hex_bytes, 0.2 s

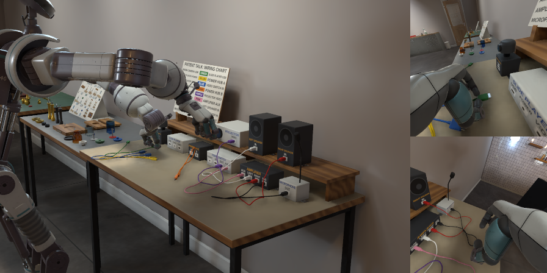R 10 534 1968, 21 97 15, 58 0 -82, 20, tips 24 30 133, 25 86 135, 9 54 93. L -269 748 2577, 21 93 31, 71 7 -70, 4, tips 25 -40 133, 27 -70 136, 9 -57 76. Base. Camera 1571, 0 26 97, 100 0 0

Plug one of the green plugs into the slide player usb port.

800800800800800800D4B800800800800800800800800800808800804800800800FFF7FA81380D7F67F380D800802814800800800
